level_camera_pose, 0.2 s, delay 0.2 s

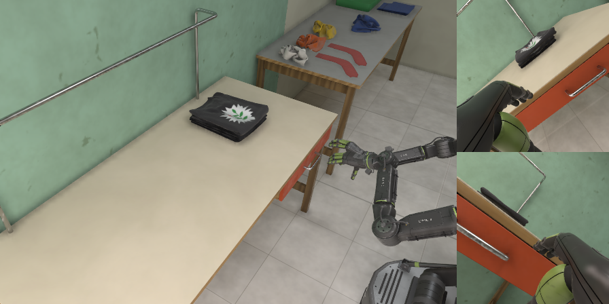R 597 1234 1513, -65 63 43, -53 -78 34, 96, tips 15 -13 122, 21 106 124, 4 107 125, -13 107 121, -28 104 102. L 538 1102 1250, -27 94 21, 74 34 -58, 96, tips 15 12 123, 21 -104 125, 4 -107 125, -13 -107 121, -28 -104 102. Base. Camera 1968, 2 63 77, 100 -3 0
R649809628435563543447422534096t500500500i500500500m500500500r500500500l500500500 L635775563473594521574534442096t500500500i500500500m500500500r500500500l500500500 B500500500

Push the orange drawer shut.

R655804624438567540444426537096t500501501i500501500r501499500l501500500 Li500498500r500501500
